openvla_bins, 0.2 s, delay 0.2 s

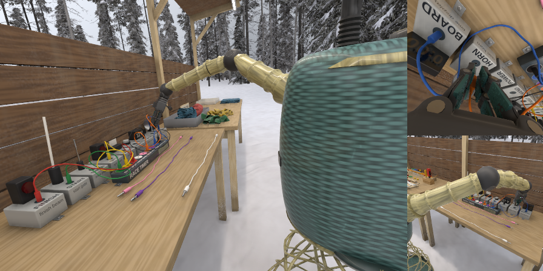R -328 -88 1342, -37 92 10, 29 22 -93, 12. Base. Camera 368, -9 -96 -26

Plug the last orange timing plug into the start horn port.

126 135 130 128 128 128 0 128 128 128
